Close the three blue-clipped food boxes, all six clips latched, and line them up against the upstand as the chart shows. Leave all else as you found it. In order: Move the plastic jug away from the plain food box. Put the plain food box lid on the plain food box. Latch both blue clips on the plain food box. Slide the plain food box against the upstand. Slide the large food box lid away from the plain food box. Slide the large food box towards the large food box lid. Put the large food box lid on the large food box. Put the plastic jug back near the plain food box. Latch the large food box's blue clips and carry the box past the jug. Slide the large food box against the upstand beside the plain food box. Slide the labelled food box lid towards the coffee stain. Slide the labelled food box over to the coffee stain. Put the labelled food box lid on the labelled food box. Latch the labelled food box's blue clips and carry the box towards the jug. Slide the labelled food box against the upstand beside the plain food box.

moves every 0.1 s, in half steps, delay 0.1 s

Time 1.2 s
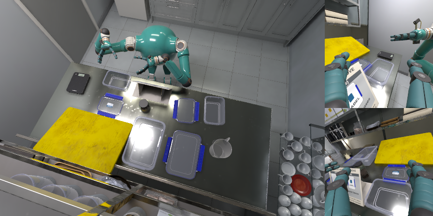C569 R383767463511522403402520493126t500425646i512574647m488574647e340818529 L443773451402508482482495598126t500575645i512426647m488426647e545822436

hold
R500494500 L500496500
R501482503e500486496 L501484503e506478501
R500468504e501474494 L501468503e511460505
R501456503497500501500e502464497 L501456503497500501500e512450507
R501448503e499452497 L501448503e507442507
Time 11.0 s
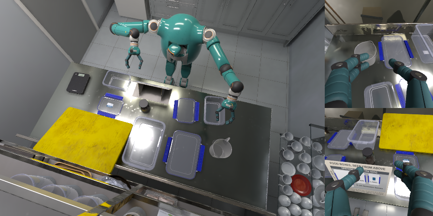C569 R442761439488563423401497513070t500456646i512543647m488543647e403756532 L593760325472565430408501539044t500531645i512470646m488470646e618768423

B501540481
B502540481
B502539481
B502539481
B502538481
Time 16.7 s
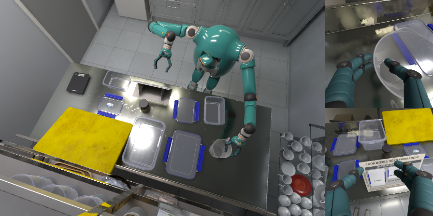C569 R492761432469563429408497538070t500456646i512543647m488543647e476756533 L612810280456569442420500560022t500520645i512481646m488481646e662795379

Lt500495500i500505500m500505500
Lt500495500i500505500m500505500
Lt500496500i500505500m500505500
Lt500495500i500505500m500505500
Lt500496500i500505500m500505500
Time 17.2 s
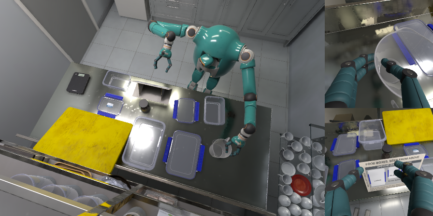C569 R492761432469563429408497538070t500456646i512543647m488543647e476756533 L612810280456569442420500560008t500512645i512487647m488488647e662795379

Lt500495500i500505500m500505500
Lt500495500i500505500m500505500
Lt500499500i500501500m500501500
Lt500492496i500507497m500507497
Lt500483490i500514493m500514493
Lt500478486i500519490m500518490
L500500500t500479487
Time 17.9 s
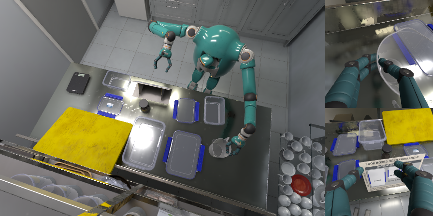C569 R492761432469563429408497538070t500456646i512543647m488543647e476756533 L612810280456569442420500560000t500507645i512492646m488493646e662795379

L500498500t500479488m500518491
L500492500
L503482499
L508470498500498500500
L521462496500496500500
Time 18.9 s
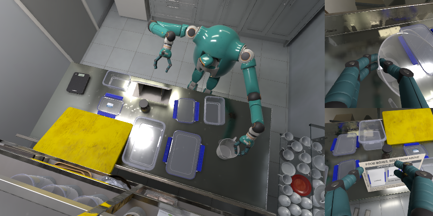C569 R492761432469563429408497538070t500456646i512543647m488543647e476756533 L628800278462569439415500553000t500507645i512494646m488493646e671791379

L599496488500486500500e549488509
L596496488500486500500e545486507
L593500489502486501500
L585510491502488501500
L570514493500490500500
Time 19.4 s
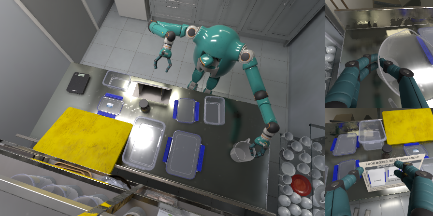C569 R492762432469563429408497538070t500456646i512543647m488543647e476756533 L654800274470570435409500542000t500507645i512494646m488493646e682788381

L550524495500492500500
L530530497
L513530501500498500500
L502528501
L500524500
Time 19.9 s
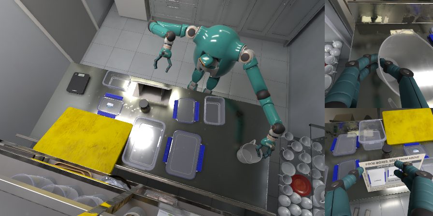C569 R492761432469563429408497538070t500456646i512543647m488543647e476756533 L664807273473569433407500538000t500507645i512494646m488493646e684791383

L500520500
L499512502
L499506502
hold
hold
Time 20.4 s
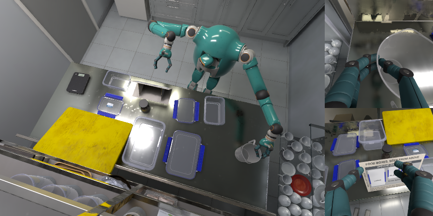C569 R492762432469563429408497538070t500456646i512543647m488543647e476756533 L664810274473569433407500538000t500507645i512493646m488493646e684792384

L500500500
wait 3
Lt500487494i500510496m500511495
Lt500498499i500502499m500502499
Lt500501500i500499500m500499500
Lt500502500i500498500m500498500
Lt500503500i500497500m500497500
Lt500506500i500494500m500494500
Lt500515500i500487500m500487500
Lt500513500m500488500
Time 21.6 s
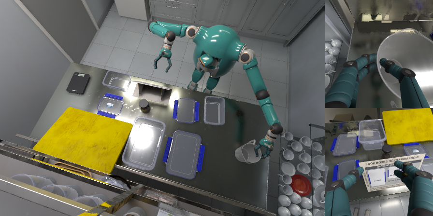C569 R492761432469563429408497538070t500456646i512543647m488543647e476756533 L664810274473569433407500538008t500513645i512488647m488488646e684792384

hold
Li500496500
hold
hold
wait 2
L500496500
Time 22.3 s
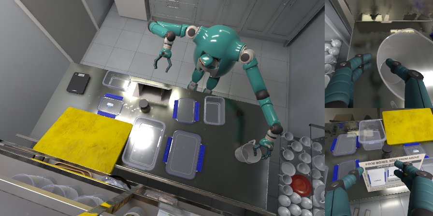C569 R492761432469563429408497538070t500456646i512543647m488543647e476756533 L664810274473569433407500538030t500524645i512477647m488477647e684792384

L500488500
L498468499
R500498500 L497450501498500499500t500505500i500495500m500495500
R503492499 L492430505t500507500i500493500m500493500
R507482497 L485414509t500504500i500496500m500496500
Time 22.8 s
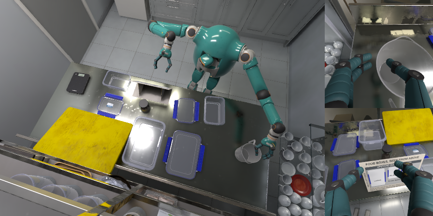C569 R492761432469563429408497538070t500456646i512543647m488543647e476756532 L663799274473569433407500538037t500528645i512473647m488473647e684788382

R512460491 L470404519t500509500i500490500m500490500
R517442487 L453404530t500515500i500485500m500485500
R524434484502498501500 L437410541501504498500
R528436482501492503500 L425426550503508499500t500508500
R531462479501484505500 L417454555504516500500
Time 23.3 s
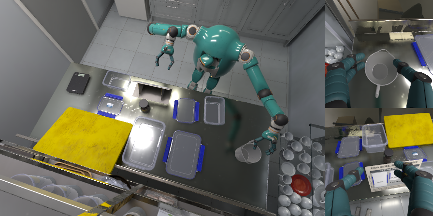C569 R497746429470563428407496536070t500456646i512543647m488543647e475750519 L649775284472570434408501540068t500543645i512458647m488458647e681780379

R533498476505474508500 L410480560504524500500
R536532475507464511500 L403508563506534501500
R536554475508458514500 L401528566507542500500e485526502
R536566475507456516500 L401538566507546500500
R539568475508454514500 L401540566509546501500
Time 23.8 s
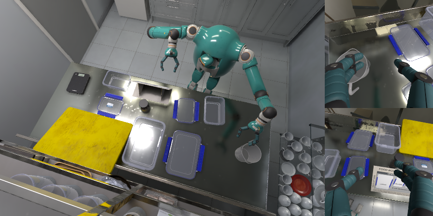C569 R508755422488565425401484502070t500456646i512543647m488543647e475756514 L622777302453573450426499568070t500544645i512457647m488457647e676786379

R537568474509454515500 L401540566509544501500
R537568474509454515500 L398538567508544502500
R537568474508454514500 L399538565508544502500
R537568474508454514500 L398538567507546500500
R537566474508454514500 L399538565507546500500
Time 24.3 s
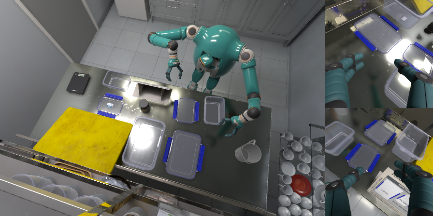C569 R519774414510571430413471459070t500456646i512543647m488543647e475767509 L594788321438575479460493592070t500544645i512457647m488457647e664793379

R540568473509454515500 L398540567509544501500
R537566474509456515500 L399540565509544501500
R537564474507454516500 L399538565507544500500
R538566472507454516500 L398538567507544500500
R537566474508456514500 L399538565507544500500
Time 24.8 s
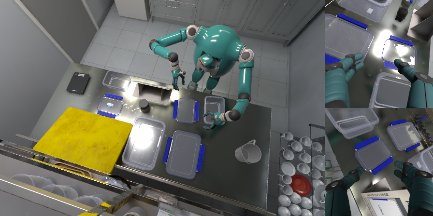C569 R530793407526579445444465424070t500456646i512543647m488543647e478776498 L566799340436576512502486599070t500544645i512457647m488457647e645795380

R533560476508460514500 L408534559506540501500
R530550478507466511500 L422528551504532500500
R521534485505476508500 L448520536503522499500
R513520494501486505500 L469512521502514501500
R507510497501494503500 L485506509
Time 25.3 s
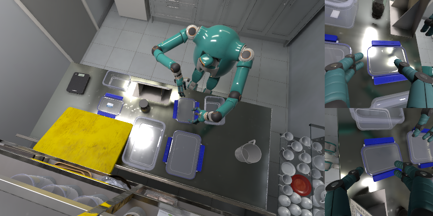C569 R537805402532584457471466411070t500456646i512543647m488543647e482780488 L547806352442575532529482594070t500544645i512457647m488457647e630791382

L496502502500502500500
R500500500
R500500500500500500500
L500500500
hold
R503508499 L497508501
R510522499 L491524499500498500500
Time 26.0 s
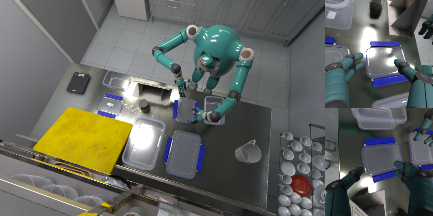C569 R537806402532585458472466410070t500456646i512543647m488543647e483781488 L547807353442575533530482594070t500544645i512457647m488457647e629791383

R520546498500498500500 L484548500
R525572497 L480574502502498501500
R524590496500498500500 L480592502
R516596496 L485598502
R510584499e509538512 L491582504
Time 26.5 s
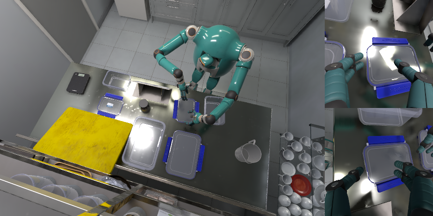C569 R543826401533585458473466410070t500456646i512543647m488543647e486792488 L542827353441574533528481594070t500544645i512457647m488457647e627798387

R506566501 L496566502
R502544501 L497546501
R500528500 L498528499
R500514500 L500512500
hold
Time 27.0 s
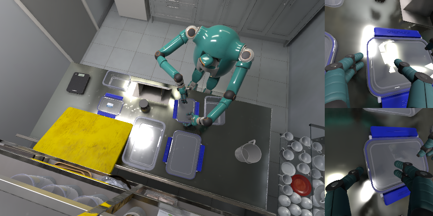C569 R544837401533585458473466410070t500456646i512543647m488543647e487797490 L541838353441574532528481594069t500544645i512457647m488457647e626801389

hold
hold
R500504500
R500506500
hold
hold
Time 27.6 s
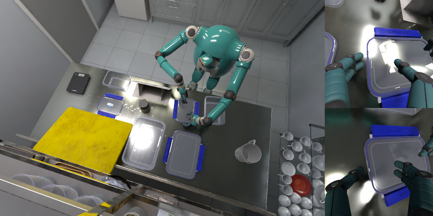C569 R544838401533585458473466410070t500456646i512543647m488543647e488798490 L541838353441574532528482594070t500544645i512457647m488457646e626802389

hold
R500504500
R500508500
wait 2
Rt500499500
hold
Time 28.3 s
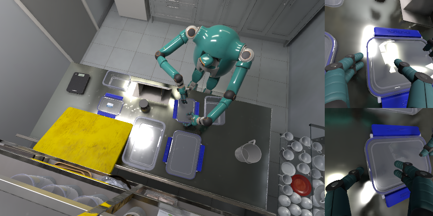C569 R544839401533585459473466410069t500457646i512543647m488543647e488798490 L541838353441574532528482594070t500544645i512457647m488457646e626802389

Rt500498500
Le510490492
Le517484484
Rt500498500 L501504498e518480483
Rt500498500 Lm500500501e518480483
Le515478483
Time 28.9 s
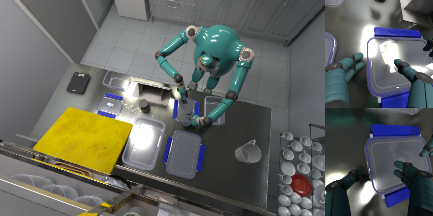C569 R544839401533585458473466410069t500457645i512543647m488543647e488798490 L541838353441574532528482594069t500544645i512457647m488457646e630798385

Lm500499501e515476483
Rt500497500 Le512476484
L502504501e510476487
Le507474488
Lm500498500e505474489
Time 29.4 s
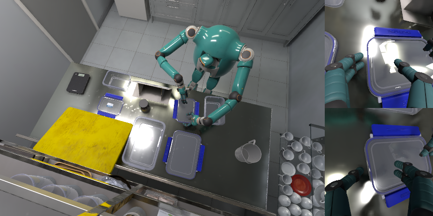C569 R544839401533585458473466410069t500456645i512543647m488543647e488798490 L541838353441574532528482594069t500544645i512457647m488458647e633791381

hold
hold
Rt500497501 L503504499
R499502497 L503502499
R500498496 L503500502
R502494492 L504496505
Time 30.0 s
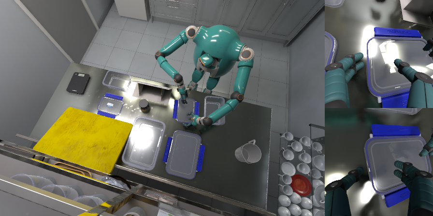C569 R544838401533585458473466410070t500455646i512543647m488543647e488798490 L541838353441574532528482594069t500544645i512457647m488457647e634789380

R503492488t500498500 L504494509501498498500
R499494483t500501500 L504494516
R498498480 L503496523m500501500
R498500480t500502500 L502500520
R498500485 L501502517
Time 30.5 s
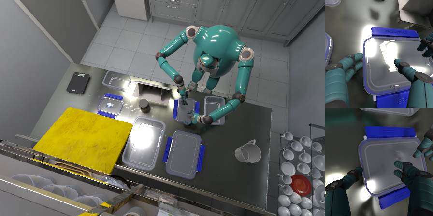C569 R544837397533585458473466410072t500454646i512543647m488543647e489797486 L542837357441575531527482595071t500544645i512457647m488455647e639790379

R497504489t500503500 L502504513m500504500
R497502493 L500504507
R498498496t500506500 L500500504m500508500
R498488496t500507500 L500490504m500510500
R498460496 L501462503m500511500
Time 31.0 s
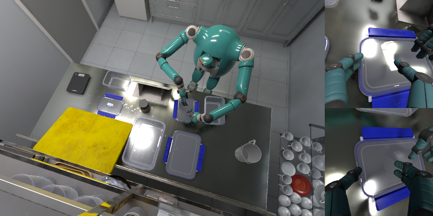C569 R544837396533585459473467409074t500452646i512543647m488543647e489796485 L542836358441575531527482595072t500544645i512457647m488451646e641790379

R500430496t500508499 L498430503m500512500e506462487
R499404497t500509499 L498404503m500513500
R502392497t500510499 L502394504m500514500
R520402494 L519402500m500516500
R543424491t500510500 L542426500m500517499
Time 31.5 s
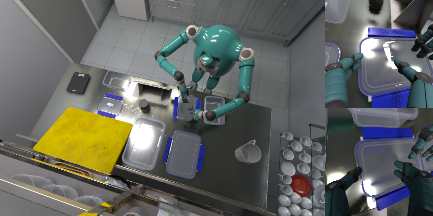C569 R544814395533585459473466410073t500453645i512543647m488543647e488785480 L543814358441575531527482595073t500544645i512457647m488451647e644778375

R577456486t500510500 L576456495m500518499
R602482483497502501500t500511500 L601482491m500518499
R615494481 L614496490m500519499e602496501
R617496480t500512500 L618498490m500519498e602492509
R617498480 L617498492504504500500m500520498e598494515
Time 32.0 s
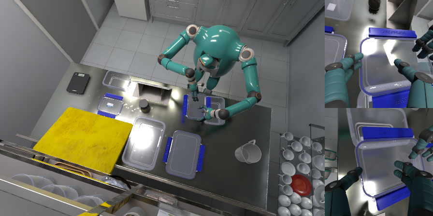C569 R569806392533585459473467410072t500453645i512543647m488543647e500782462 L568806355441575530526483595072t500544645i512457647m488453647e668775375

R616498482497504501500t500513500e575486435 L615498493m500521498e591494520
R612500482 L612504493m500521498e583492525
R599502480t500514499 L599504495m500522498
R568510485 L568512499m500522497
R532512489t500514499 L536514503m500523497
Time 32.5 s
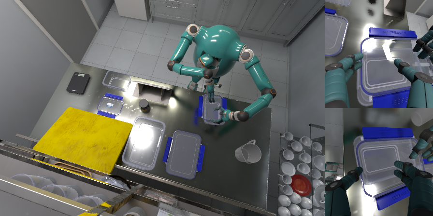C569 R599807389532586459473467410072t500454646i512543647m488543647e519779448 L597806351441575531527483595071t500544645i512457647m488453647e688773381

R510508492t500515499 L513510506m500524497
Lm500524497
Lm500525497
hold
Rt500516498 Lm500526496
hold
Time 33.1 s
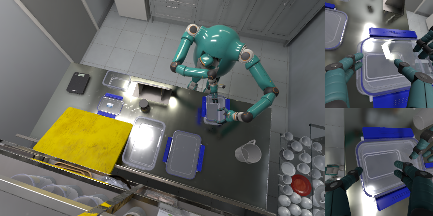C569 R602808389532585459473467410071t500454645i512543647m488543647e520780448 L600808351441575531527483595071t500544645i512457647m488454647e690774381

Rt500517498 Lm500526496
R495500490 L498502503m500527496
R494504487 L497506501
R493508484 L496508500m500527496
R493510484 L494510499m500527496
R493514489t500517499 L495514501
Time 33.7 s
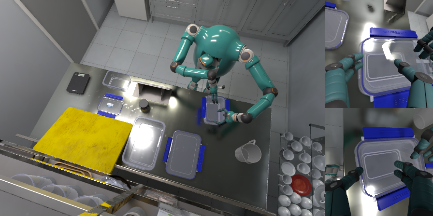C569 R601810388532585459473467410070t500455645i512543647m488543647e520781448 L599809349441575531527482595070t500544645i512457647m488456647e688775381

R495516492 L499518506m500527495
R496516491 L500520507
R496516491t500516498 L499518509
R496514491 L499516509
R495510492 L499516509
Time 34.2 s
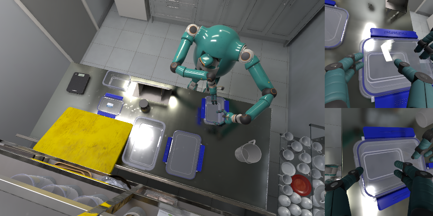C569 R601814388533585459473467410069t500456645i512543647m488543647e520783449 L599813348441575530527483595069t500544645i512457647m488457646e688776381

R495510490
Lm500525496
Rt500514499
hold
R495508490 Lm500524497
R496508495 L499510506
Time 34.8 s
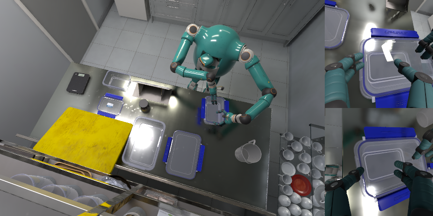C569 R601814388533585460473468409068t500458645i512543647m488543647e520784449 L599813348440575530527484595069t500544645i512457647m488458646e688777381

R497506501t500513500 L498508499
R502500513 L494502487m500522497
R503492523t500509500 L491492476
R502472527497506498500t500505500 L489470472504498500500m500513498
R497456524499510495500t500505499i500495500m500495500 L490450475503492502500t500496500i500504500m500506500
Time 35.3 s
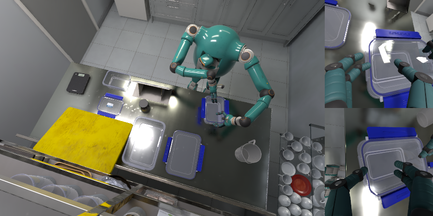C569 R602812393532585458470466411058t500468645i512543647m488543647e519784449 L597811343441574532527481594059t500544645i512457647m488479644e682776378

R483454508502516489500t500495500 L492450486506482501500t500495500i500505500m500487503
R467458492506526483500t500493500 L494458499508474502500m500484503
R454472479507536476500 L493472507510464504500m500485501
R446486474508542472500t500496500 L492486514512456503500m500492500e551482520
R443492470507544469500 L491492515512454503500
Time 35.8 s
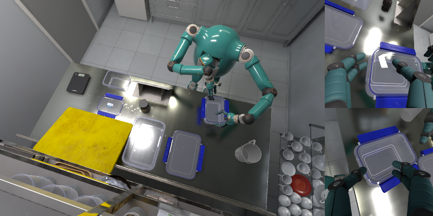C569 R592802390535581452442479421059t500462645i512538647m488538647e513785453 L595801343432571520501474597060t500539645i512462647m488463647e689771381

R442490469506544471500 L491492515511452505500
R441492471508544472500e475518525 L491494515511452505500
R442492469509546470500 L491492515513454506500
R442492469507546469500 L491494515514454504500
R443494470506544471500 L491494515512452503500
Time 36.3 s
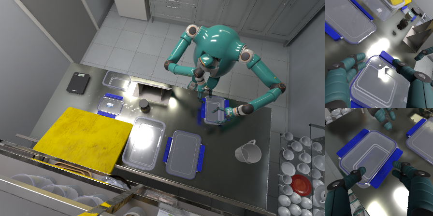C569 R576799382535574443412505453060t500461645i512538647m488538647e507791460 L592799346426567496461462584060t500539645i512462647m488462646e699765386

R442492469508544472500 L491492515511452505500
R443492470508544472500 L491492515513452506500
R443492470509546470500 L491492515514452504500
R443492470506544471500 L488492516514454504500
R447492472507540474500 L487492513511456505500
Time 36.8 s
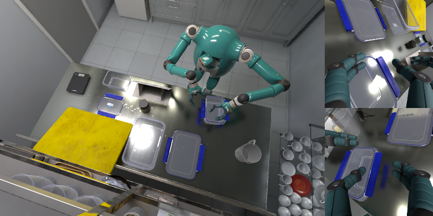C569 R559797373529570435406534494060t500461645i512538647m488538647e506796463 L589797350431566471431452554060t500539645i512462647m488462646e701759387

R452494475506538475500 L487494513510460504500e481524486
R460494478505534480500 L482494515508468502500e466582479
R469496481505526484500 L489496510506474501500e451644484
R474496484503520488500 L499496502506476501500e442652495
R477496488502518489500 L502496501505478503500e438622502
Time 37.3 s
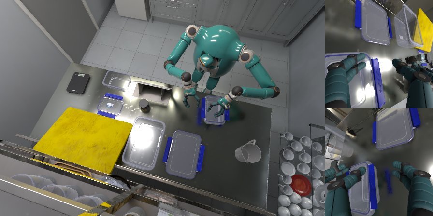C569 R549795367523568431417551522060t500461645i512538647m488538647e507797463 L587795353440567457420447528060t500539645i512462647m488462646e690784384

R482498491502514489500 L498498503503484502500e443584505
R485498493502510492500 L498500503504488500500e453556504
R493496496499506497500
R498502499500502500500
hold
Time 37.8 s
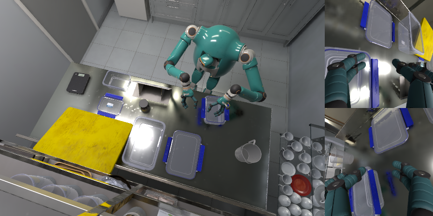C569 R546795366521568430422555529060t500461645i512538647m488538647e507797463 L587795353443568454419445519060t500539645i512462647m488462646e681797385

hold
B499500502
B490502513
B476506530
L506496506 B464508544
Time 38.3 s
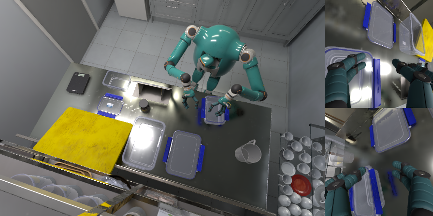C569 R553796366525568431421555526060t500461645i512538647m488538647e512797462 L595795355446569452418446515060t500539645i512462647m488462646e689797391

B460509548
B466507541
B480504524
hold
hold
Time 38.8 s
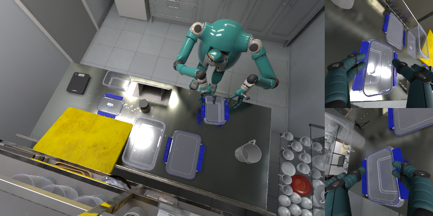C569 R581794372532568434418554516060t500461645i512538647m488538647e527797461 L623794367451568445417445506060t500539645i512462647m488462646e711797412

hold
hold
hold
hold
hold
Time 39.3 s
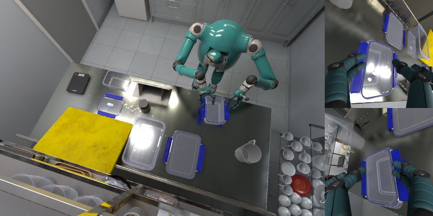C569 R580795371532568434418555516060t500461645i512538647m488538647e526797461 L622795366451568445417445506060t500539645i512462647m488462646e710797411

R497514498 L497516501e491522506
R496528500 L495532504e481548516
R495550501 L495552504e477570530
R495562501 L495568504e477580542
R497566501 L496568502e480574544
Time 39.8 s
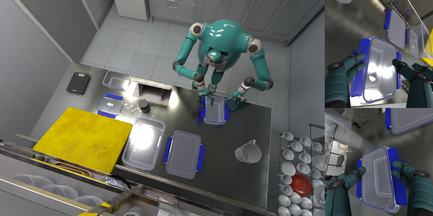C569 R578805371532568434418555517060t500461645i512538647m488538647e526803465 L621806366451568446417445506060t500539645i512462647m488462646e706811418

R500558500 L499558502e481560542
R503546499 L499546502e480550540
R504540500 L496540502e477544533
R512528500 L488526500e473534521
R517514499m500501500 L483514501e470522510
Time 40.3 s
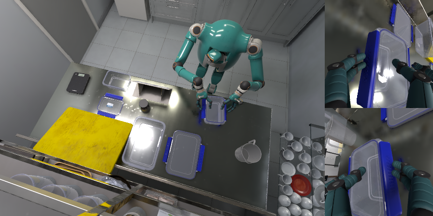C569 R580817371532568434418555517059t500461645i512538647m488538647e527809469 L620818366451568445417445506060t500539645i512462647m488462646e700824427

R516502496 L485502502e474514505
R511500497 L489502503e478512505
R505500499 Le486508503
Rm500499500 L496500500
Rm500498500 Lm500502500
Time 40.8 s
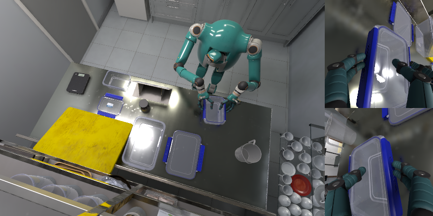C569 R582817371532568434418554517061t500461645i512538647m488540647e529809468 L617818367452568445416446506061t500539645i512462647m488460646e695826428

Rm500497500 L497500501m500503500
R500500500
R495496501 L504496500m500504501
R487490502m500496500 L511490497
R483470501 L516470496m500504500
R482450503m500499500 L514452499498502499500m500501500
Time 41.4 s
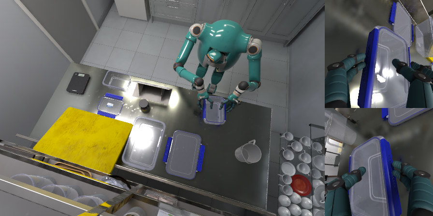C569 R580816371532568434418555517059t500461645i512538647m488537647e527808467 L619817366452568445416445506060t500539645i512462647m488463647e696825427

R485442509m500501500 L503450507494506491500m500499500
R491446518 L485458517487510483500t500504500i500496500m500495500
R493452526 L469474528479514473500t500512500i500488500m500486500
R492462533 L460490534471518466500t500513500i500487500m500486500e485468467
R493466535 L455502538471522463500e483472471
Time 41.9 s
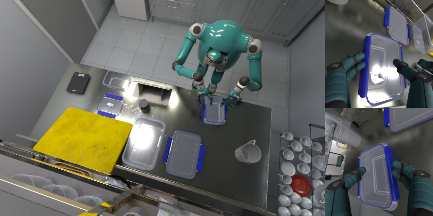C569 R577801376532568434418555517059t500461645i512538647m488537647e523803467 L616806371457568441410461520074t500546646i512455647m488455647e693817418

R495466535 L454510540471522463500e474476473
R495468535 L454518540471522463500
R496470533 L459520536471520466500t500501500
R496474526e486488503 L468518530479516473500
R497484517e489490503 L480512518487510483500
